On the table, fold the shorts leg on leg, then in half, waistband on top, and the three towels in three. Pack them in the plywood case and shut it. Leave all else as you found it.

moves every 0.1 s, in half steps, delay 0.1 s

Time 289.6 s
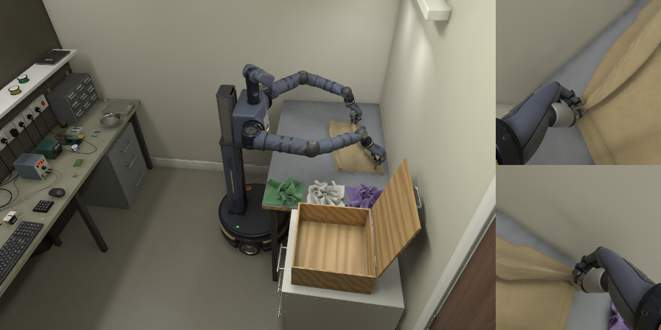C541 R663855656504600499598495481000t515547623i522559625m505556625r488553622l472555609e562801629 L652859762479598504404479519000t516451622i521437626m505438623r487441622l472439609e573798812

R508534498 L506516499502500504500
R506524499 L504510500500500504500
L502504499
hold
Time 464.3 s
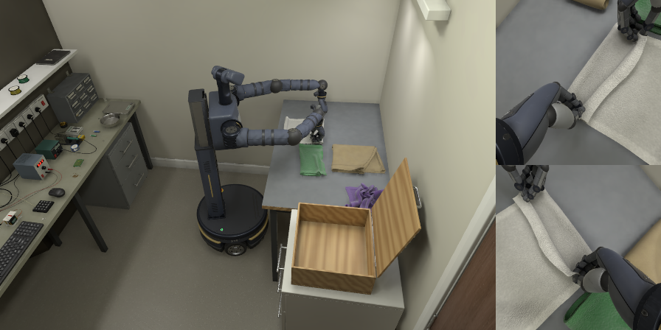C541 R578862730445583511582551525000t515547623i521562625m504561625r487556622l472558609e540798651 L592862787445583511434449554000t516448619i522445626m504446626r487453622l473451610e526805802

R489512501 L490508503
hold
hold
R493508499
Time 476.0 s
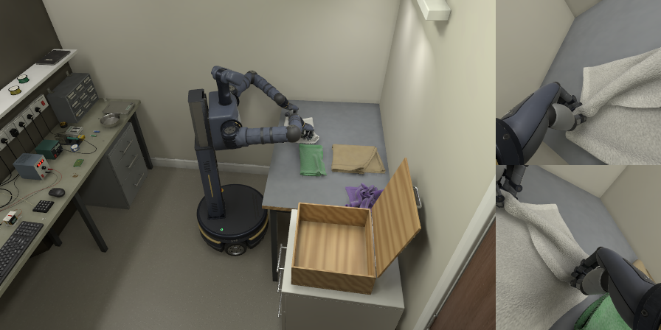C541 R571865735501600500586499551001t515538625i522554626m504553627r487548622l473549609e539789647 L556865789500600500414500449000t515462625i521448626m503449627r488453622l472451610e487808843

Li497525488
Lm502515492
hold
hold
hold
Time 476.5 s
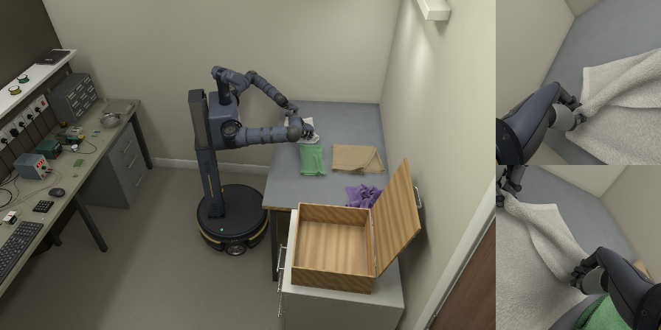C541 R571865735501600500586499551001t515538625i522554626m504554627r487548622l473549609e539789647 L556865789500600500414500449000t515463625i521448626m505449627r488453622l472451610e487808843

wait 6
R500496500 L500492500
R500488500e498484501 L500482500
R499478498 L504474500500504500500
R501470497500502500500 L509468500500510500500
R502468492500504500500 L518466499500514500500
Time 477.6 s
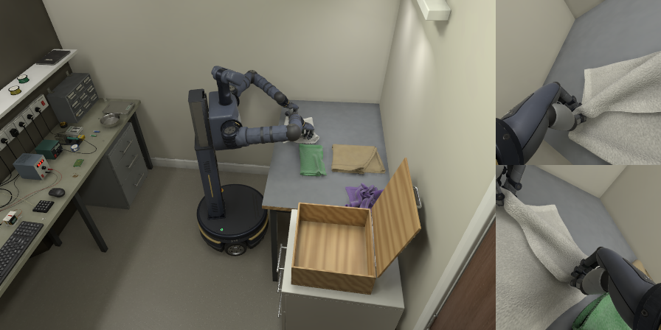C541 R571861735500600500586500551001t515538625i522554626m504554627r487548622l473549609e539785647 L557861789500600500413500451000t515463625i521448626m505449627r488453622l472451610e487806843

R505470488500504500500 L524470498500516500500
R507478487500504500500 L526476497500512500500
R506486490 L521484497500508500500
L511492499
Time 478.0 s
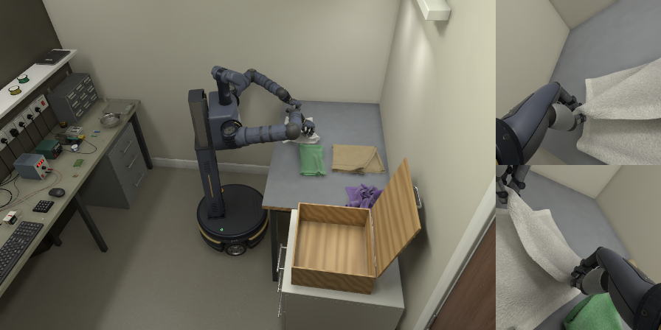C541 R572856733500600500587500549001t515538625i522554626m504554627r487548622l473549609e538783645 L561855789500600500409500459000t515463625i521448626m505449627r488453622l472451610e488805843

L503496501499502498500
R500498500
hold
hold
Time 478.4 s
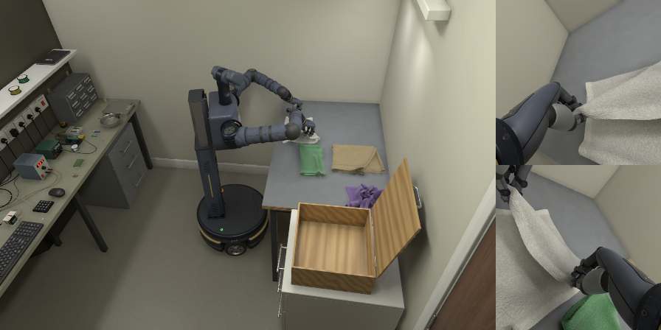C541 R572855733500600500587500548001t515538625i522554626m504554627r487548622l473549609e538783644 L562854789500600500408500461000t515462625i521448626m505449627r488453622l472451610e488804843

hold
R501492497500502500500 L511492499500506500500
R504484495500504500500 L521482497500512500500
R510474493500506500500 L534472495500520500500
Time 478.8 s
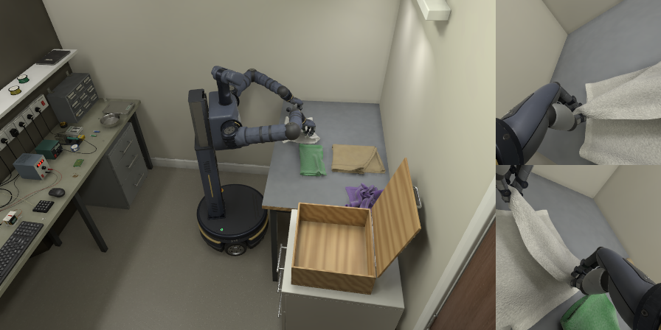C541 R573854732500600500588500547001t515538625i522554626m504554627r487548622l473549609e538782644 L565852789500600500406500465000t515462625i521448626m505449627r488453622l472451610e488804843

R514468488500508500500 L543468495500524500500
R516466487500510500500e494474497 L547466495500526500500
R517468489500510500500e495478498 L549468494500526500500
R517470489500508500500e495484496 L551472493500528500500
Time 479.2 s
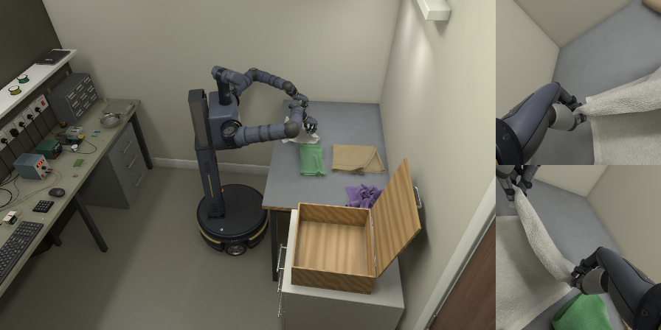C541 R576847730500600500591500542001t515538625i522554626m504554627r487548622l473549609e537779643 L573846788500600500402500481000t516462625i521448626m505450627r488453622l472451610e491802842

R520472487500508500500 L553476492500528500500
R525474487500510500500 L554476491499526498500
R527476487500510500500 L554478491499526498500
R530476488500510500500e498496501 L554482491502526499500e532490476
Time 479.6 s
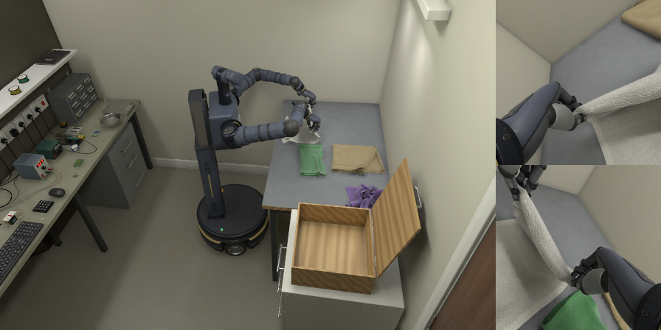C541 R580842728500600500593500536001t515538625i522554626m504554627r487547622l473549609e536776642 L585841786500600500400500501000t516462625i521448626m505450627r488453622l472451610e496801838

R533480489500510500500e498492505 L556484490502524499500e535490472
R536488487500508500500 L558490489499520498500e537494471
R539496488 L558498489499514498500
R542502489500502500500 L556504490
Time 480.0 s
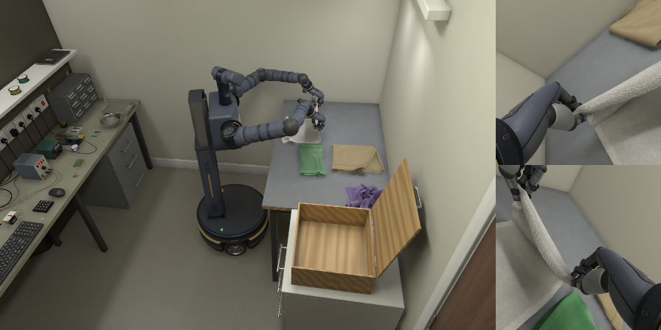C541 R588838725500600500596500530000t515538625i522554626m504554627r487547622l473549609e536775643 L597838784500600500402500518000t516462625i521448626m505450627r488453622l472451610e504799832

R543504490 L555506488500502500500
R536508492e507508510 L544510492
R528508494e505502509 L531510494
R514504497e503502505 L515506499
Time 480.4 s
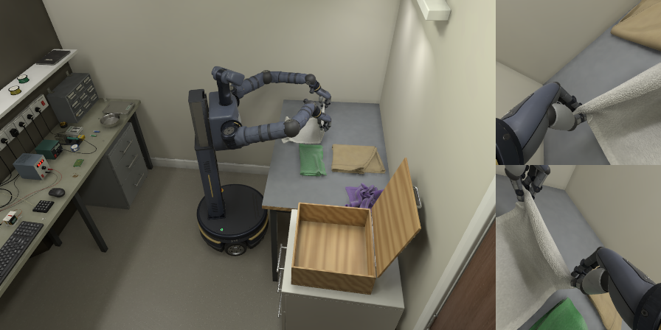C541 R597839723500600501596500529000t515538625i522554626m504554627r487547622l473549609e537777644 L608840782500600500402500520000t516462625i521448626m505450626r488453622l472451610e513799823

L504502500
hold
hold
hold
hold
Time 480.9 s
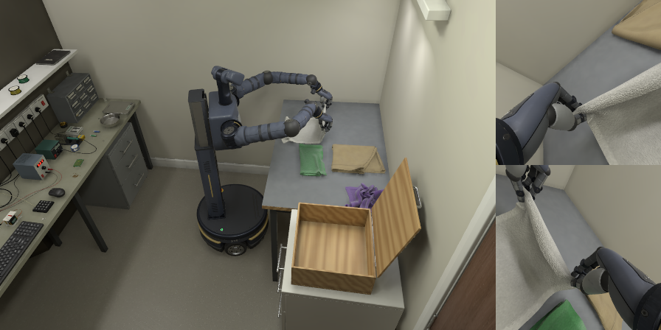C541 R597840723500600500596500529000t515538625i522554626m504554627r487547622l473549609e537778644 L609840782500600500402500520000t516462625i521448626m505450626r488453622l472451610e514799822

R494508501500500504500 L494508501501500506500
R486516503502500512500 L486516503502500512500
R480526504503500521500 L480526504504500520500
R473534505505500527500 L475532504504500525500
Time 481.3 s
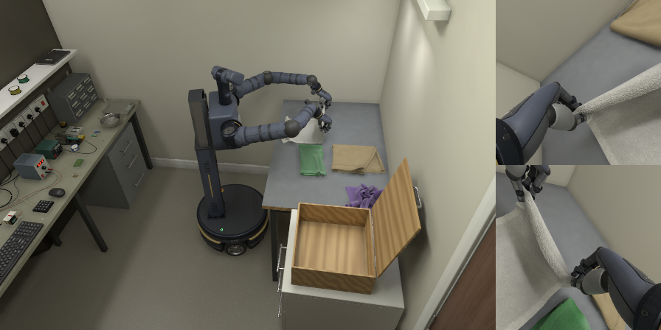C541 R594843724492600501595508529000t515538625i522554626m504554627r487547622l473549609e538780645 L606844783491600502402491519000t516462625i521448626m505450626r488453622l472451610e515800821

R471536505506500528500 L473534505506500528500
R471534505506500528500 L473532505506500528500
R471532505506500528500 L473530505506500528500
R471532505505500529500 L473528505505500529500
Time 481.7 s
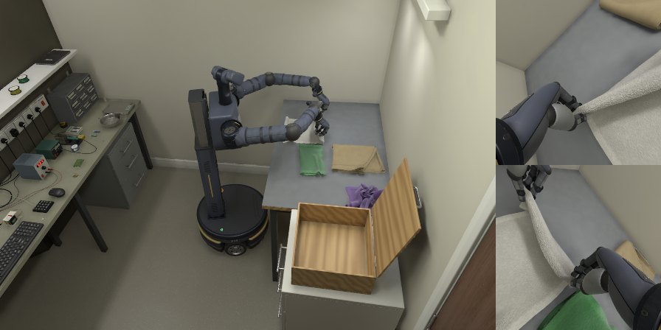C541 R588849725473596506592524530000t515538625i522554626m504554627r487547622l473549609e539785645 L600850783474596505405473518000t516462625i521448626m505450626r488453622l472451610e517800818

R473530505505500529500 L473528505505500529500
R472530506506500528500 L474528507506502528500
R469530506506500524500e502520504 L472530506505502527500
R466530505504500520500e501516502 L471530505505500522500
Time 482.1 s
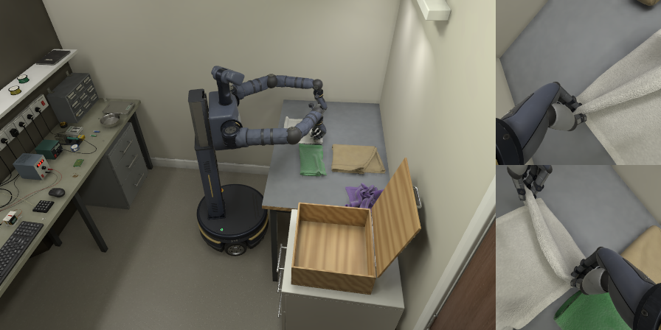C541 R580857727452587510585543531000t515538625i522554626m504554627r487547622l473549609e540792646 L593857785452587510415451518000t516463625i521448626m505450626r488453622l472451610e521802812

R471524505502500517500e501518502 L473524505504500516500
R477516503502500512500 L481516506501500511500
R489508501 L489508504501500506500
R497502499
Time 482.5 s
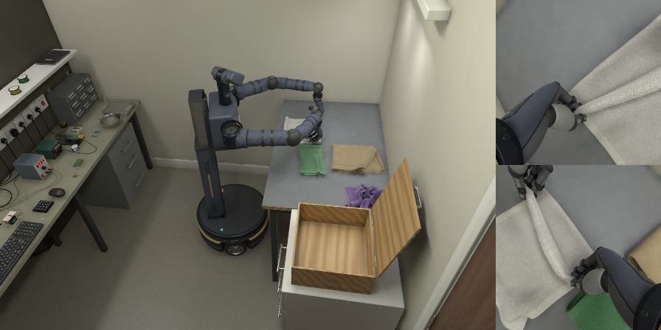C541 R575860728444582511580550532000t515538625i522553626m504554626r487547622l473549609e540795646 L588861786444582511420443517000t516463625i521448626m505450626r488453622l472451610e521804812

hold
hold
R500506500 L504506500
R500512500 L508510498
L506508499
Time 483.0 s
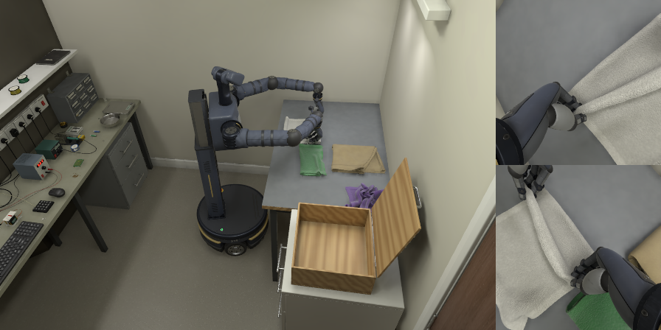C541 R575861728444582511580550532000t515538625i522553626m504554626r487547622l473549609e540796647 L589861786444582511420443516000t516463625i521448626m505450626r488453622l472451610e522804810

hold
hold
hold
R499500498t505540479i497478490m501488494r500501500l499501500 Lt504461479i497523489m500512493r500498500l500499500
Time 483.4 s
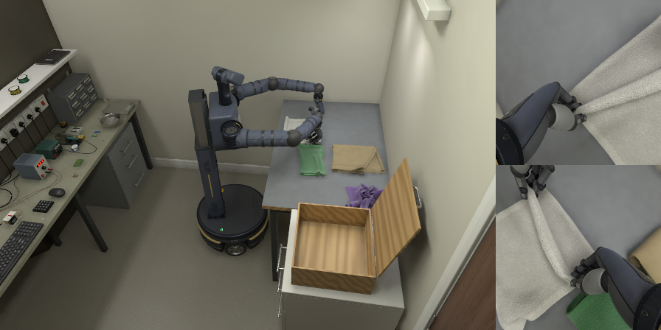C541 R575862728444582511581550532000t515538625i522553626m504554626r487547622l473549609e540796647 L589862786444582511420443516000t516463625i521448626m505450626r488453622l472451610e522804810

Rt502522490i498492496m500499497r500509501l498509501 L500500500t501478490i499509496m499500497r499492501l499494501
Rt500496498i499513500m500515500r499521501l498520501 Lt499504498i500488500m499485500r499482501l498480501
Rt500482499i500517500m500519500r500521500l500521500 Lt499518500i499480500m500481500r500479500l499475500
Rt500478500i500518499m500518499r501513499 Lt499522500i499480499m501485499r501480500l501484499
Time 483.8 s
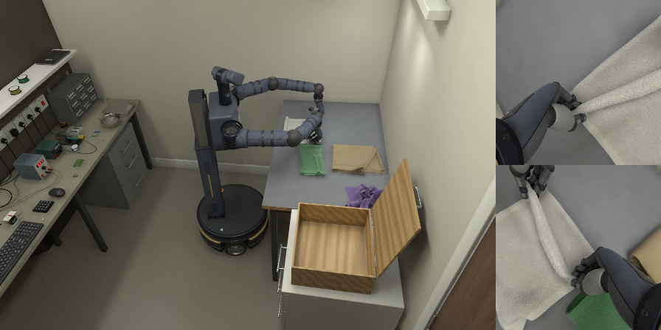C541 R575862728444582511580550532008t515538624i521560626m504562626r486562622l471563610e540796646 L589862786444582511419443516006t516462623i521442626m504441626r487441623l471438611e522804810

Rt500484500m500513499r501511499l501509499 Lt499516500m500488499r501489499l501493499
Rt500495500i500504499m500511499r501510500l501506499 Lt500505500i500493499m500491499l501496499
Rm501509500r500509500 Lm500493500
Rr500507500 Li501496500m500494500
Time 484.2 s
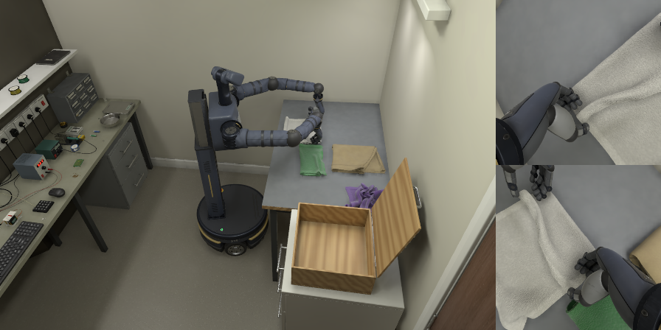C541 R575861727444582511581550532040t515519624i521574625m504574623r488573621l472576609e540796646 L589862786444582511419443516040t515482624i521427625m504427624r488426621l472424609e522804810

Rm500506502 Lt500499500m500495501
Rr500505501
Rm500505502 Lt500499500i500496501m500495501l500501500
Rm500504502 Lt500495499i500500501m500499500r500503500l500504500
Lt500490498i500503500m500501500
Rm500504502 Lt501488498i500505499m500502500
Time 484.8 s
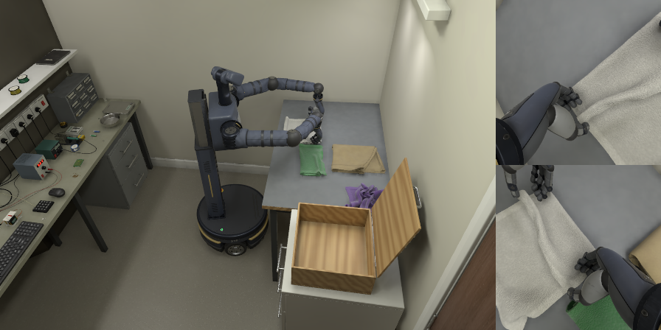C541 R575861727445582511581550532040t515519624i521574625m504576625r488576621l472577609e540796646 L589861786444582511419443516037t515478624i521426625m504425624r488427621l472426609e522804810

Rr499503501 Lt500493499r500502500l500502500
Rm499504502 Lt500499501m500501501r500502500l500502500
Lt499503501i500500501r500503500l500503500
Rr499503501
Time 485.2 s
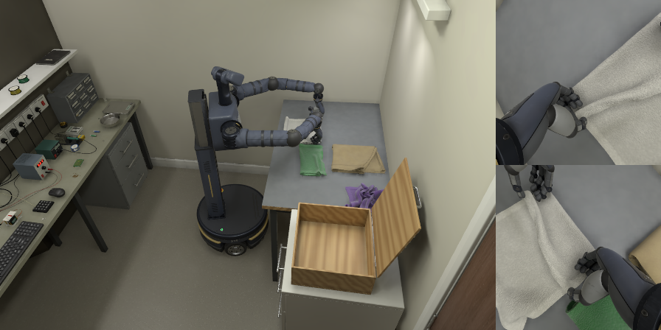C541 R575861728445582511581550532040t515519624i521574625m504575626r488575621l472577609e540796646 L589862786444582511419443516027t515471623i521430625m504427625r488431621l473429609e522804810

Rm500504501 Lm500502500r500503500l500503500
Lt500501501
R500500500500500500500m500504501 L498496501499500498500t500502501m500501500
R496486502499500494500 L496482502498500492500t500501500
R494470501497500486500m500503501 L495468503498500488500i500501500m500501500r500501500l500501500
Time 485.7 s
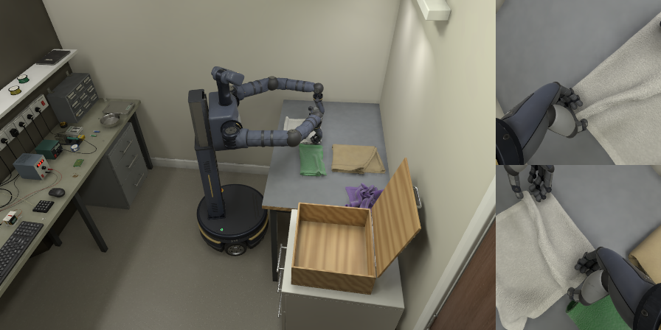C541 R575861727445583511581549531040t515519624i521574625m504575626r487576622l472577609e540796646 L589861786445583511419444517029t515473624i521430625m504429625r488434621l473432609e521804811

R492460502496500484500r500501500 L492460502497500486500e475476538
R492466502498498488500m500497499r501498500 L493464499497500486500t500507500i500496500m500497500r500492500l500492500e480478531
R496482500499498494500r501497499 L497480499l500491500e490494515
Rm500497499 Le496502502
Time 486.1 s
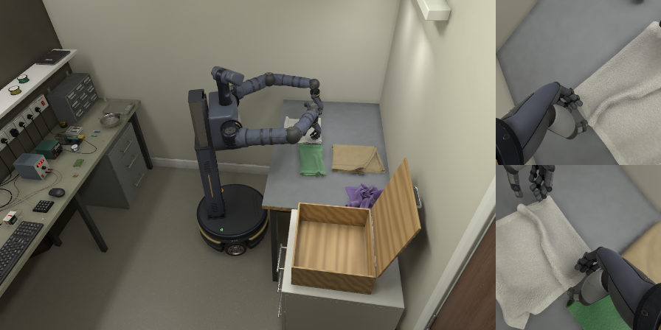C541 R574854728454588509585541531041t515519624i521574625m504576626r487577622l472577609e539790644 L588854786454588510413453518034t515477624i521428625m504427625r488430621l473428609e517801818

Re500502500
Le500500500
hold
hold
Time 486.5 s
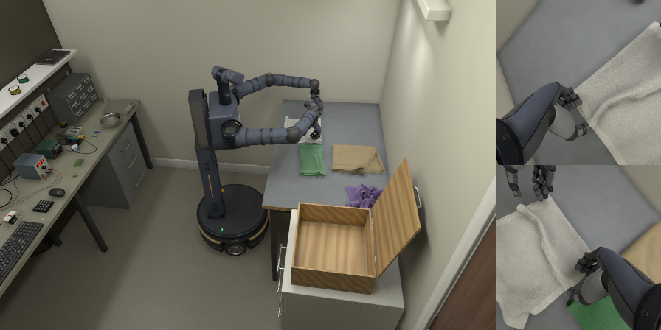C541 R574854728454588509585542531040t515519624i521574625m504574625r488575621l472577609e539789644 L588854786454588509414453518039t515480624i521426625m504426625r488426621l473423609e517802818

hold
R512500500499504494500 L505500497499502494500
R525500500496508489500 L513500495496504489500
R534500500493512483500 L519500492493508483500
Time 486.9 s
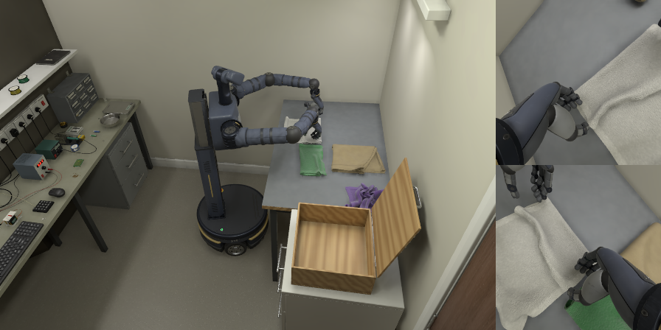C541 R576854728457590509587539529040t515519624i521574625m504574625r488575621l472577609e539788644 L589854786457590509412456519039t515480624i521426625m504426625r488426621l473423609e516801819

R540500499490514478500 L522500490493512479500
R540500499489516476500 L522502490494512476500
R536502499489516476500 L520504491492512477500
R530506500489516476500 L517504493492512477500
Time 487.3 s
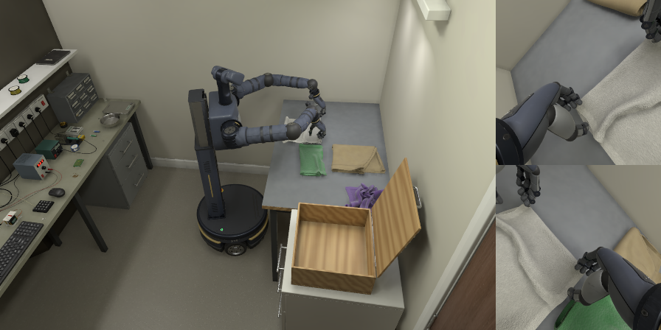C541 R586854727474596506596525515040t515519624i521574625m504574625r488575621l472577609e539785649 L595855783474596507408473529039t515480624i521426625m504426625r488426621l473423609e514804822

R525506500489516476500 L515506494491512475500
R518508499489516476500 L511508496492512477500
R513512500490514478500 L510512497493510479500
R509526500493508488500e501500522 L508526498497506486500
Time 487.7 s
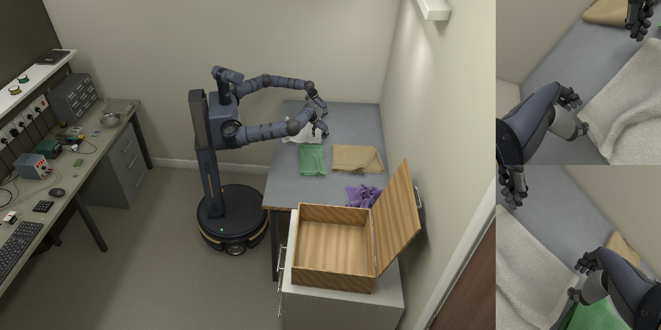C541 R590856727490599501599510504040t515519624i521574625m504574625r488575621l472577609e539783653 L598856782489599504408489537039t515480624i521426625m504426625r488426621l473423609e511807825

R508540498 L505540497e496516500
R505544497 L504544500e500514496
R502538499 L504536500e501508497
R499520498 L501520497e501508497
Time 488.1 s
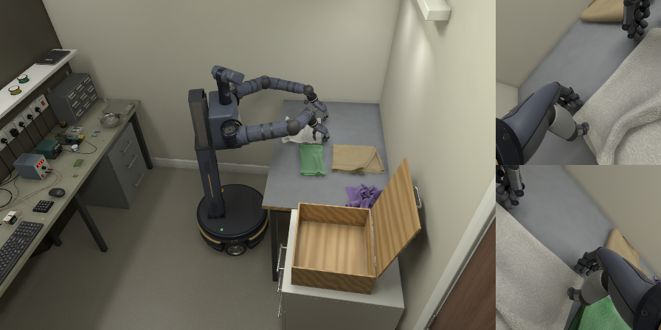C541 R592865727493600500600507502040t515519624i521574625m504574625r488575621l472577609e540786657 L600865782494600503408493539039t515480624i521426625m504426625r488426621l473423609e509810826

L499504498e499506498
Lt500500501e498500501
hold
hold
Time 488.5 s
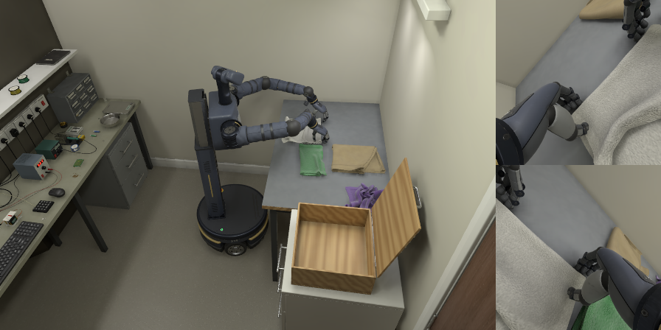C541 R592865727493600500600507502039t515520624i521574625m504574625r488575621l472577609e540787657 L600865782494600503408493539039t514480625i521426625m504426625r488426621l473423609e509811826

Rt500503500i500497500m500495500r500496500l500495500 Lt501496500i500504500m500504500r500504500l500504500
Rt500504500i500496500l500494500 Lt501494500i500505500l500505500
Rt500504500i500496500m500495500r500496500l500494500 Lt501494500i500505500m500505500r500505500l500505500
Rt500505500i500496500m500495500r500496500l500495500 Lt501494500i500505500m500505500r500505500l500505500
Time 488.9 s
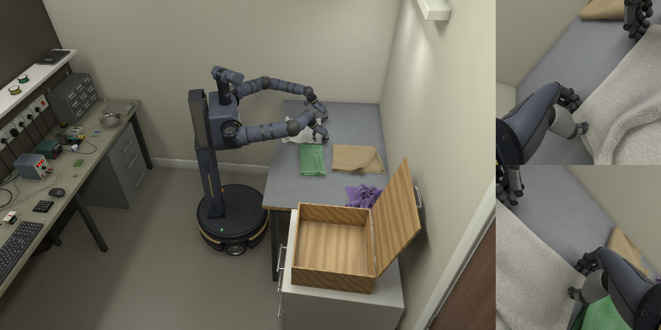C541 R592865727493600500600507502033t515522624i521570625m504569625r488571621l473571609e540787657 L600865782494600503408493539032t514478625i521431625m504430625r488430621l473428609e509811826

Rt500505500i500496500m500495500r500496500l500495500 Lt501493499i500505500m500505500l500505500
Rt500505500i500496500m500495500r500496500l500495500 Lt500492499i500505500m500505500r500504500l500505500
Rt500506500i500496501m500494500r500496500l500495500 Li500505500m500505500r500504500l500505500
Rt500507500i500496501m500494500r500496500l500495500 Lt500494500i500506500m500505500r500504500l500505500
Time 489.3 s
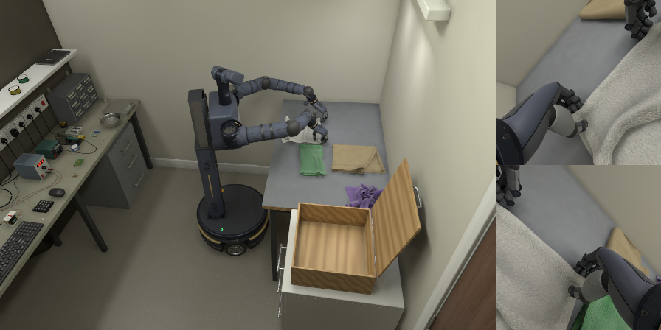C541 R592865727493600500600507502025t515524625i521566625m504563626r488566621l473565609e540787657 L600865782494600503408493539022t514473625i521437626m504436625r488436621l473434609e509811826

Rt500507500i500495500m500494500r500496500l500496500 Lt501494500i500506500m500505500r500505500l500505500
Rt500508499i500493499m500494499r500496500l500496500 Lt501493500i500506500m500505500r500504500l500505500
Rt500509499i500493499m500494499r500496500l500496500 Lt501492499i500506500m500505500r500505500l500505500
Rt500509499i500494500m500494500r500496500l500496500 Lt500496499i500507499m500505500r500505500l500505500
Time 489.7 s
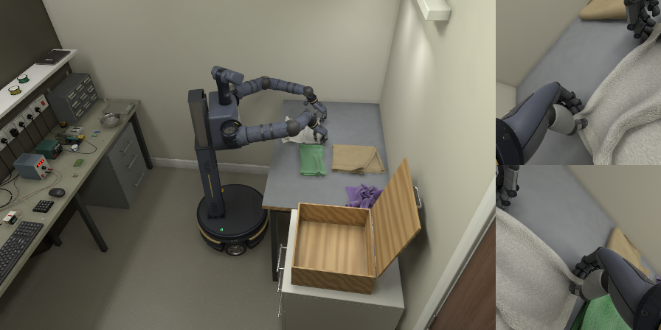C541 R592865727493600500600507502014t515529625i521559625m504557626r488561621l473559609e540787657 L600865782494600503408493539012t515470625i521443626m504443625r488441621l473441609e509811826

Rt500503499i500495500m500494500r500496500l500496500 Li500508499m500505500r500505500l500505500
Ri500494500m500493499r500496500l500496500 Li500507499m500505500r500505500l500505500
Ri500493499m500492498r500496500l500496500 Li500507498m500505499r500505500l500505500
Ri500493499m500494499r500496500l500496500 Lm500506499r500505500l500505500
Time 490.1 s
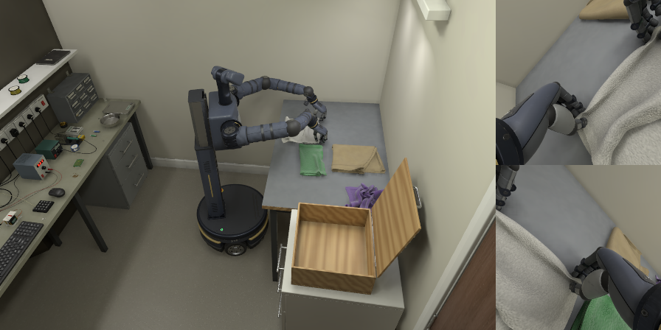C541 R592865727493600500600507502007t515531625i521554626m504551626r488556621l472555609e540787657 L600865782494600503408493539008t515470625i522448626m504447626r488447622l473446609e510811826

Rt500503499i500496499m501498499r500494500l500494500 Lt500495499i499503499m500501500r500505500
Rt501518495i499491496m501496497r500493500 Lt502481495i498509497m500503498
Rt503532488i498484493m501491495 Lt503467487i497518492m501507495
Rt505542480i497480489m501488493 Lt505459479i497524488m501511493
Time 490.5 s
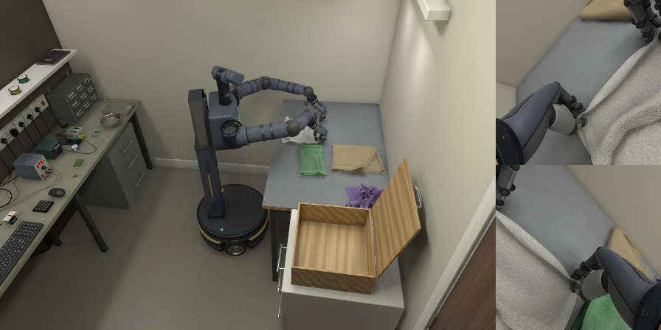C541 R592865727493600500600507502001t515532624i521549625m504549625r488548622l472549609e540787657 L600865782494600503408493539001t516465624i522450626m504450625r488452622l473451609e510811825

Lt505462480m501511494
R502502499i498478489m502488494
hold
Rt505538480
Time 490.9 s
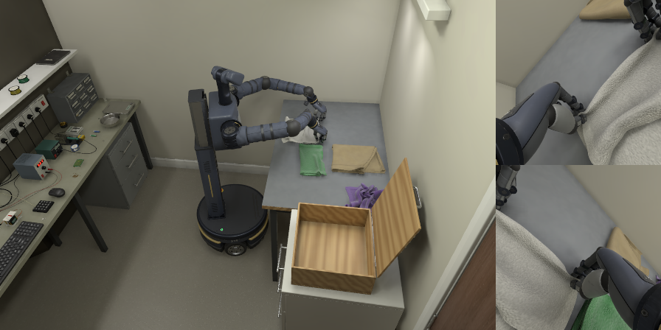C541 R592865727493600500600507502000t516535624i522551626m503549626r488547621l473548609e540787657 L600865782494600503408493539000t517464624i522450626m508449625r488453622l473451609e510811825

Rt505539480i497476488
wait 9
R504494498 L503494501
R508486498 L507486501
R515484499501500502500 L516484500499500503500
